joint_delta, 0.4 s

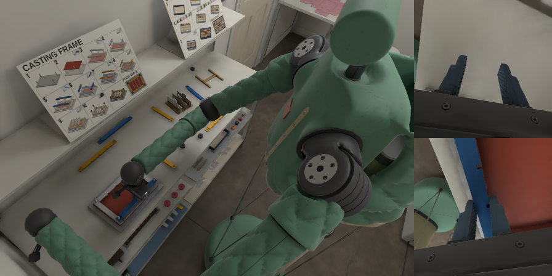R joints 36 14 -65 93 38 -98 -1, 645 103 890, -1 -1 -100, 91 -42 0, 20. L joints 41 39 -47 80 53 -90 -79, 843 360 935, 0 0 -100, 96 -28 0, 46. Torso joints 942. Base. Camera 389 625 2027, 1 -63 -78, -98 -15 12

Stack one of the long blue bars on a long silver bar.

R496502499500497510498481 B500500500
